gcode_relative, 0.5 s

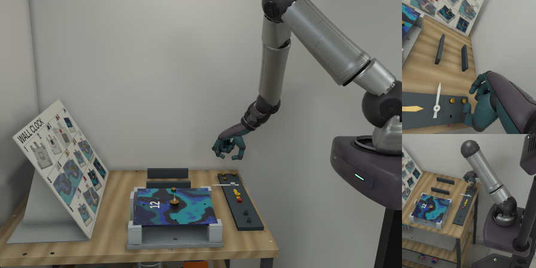R 362 -352 920, 0 0 -100, 90 -44 0, 12, tips 17 28 106, 17 66 108, 6 44 74, -10 40 66, -21 39 60. Base. Camera 599 789 1352, -12 -95 -28, -99 11 4

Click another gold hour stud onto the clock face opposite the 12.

G91 G1 X-13.8 Y-14.1 Z-36.7
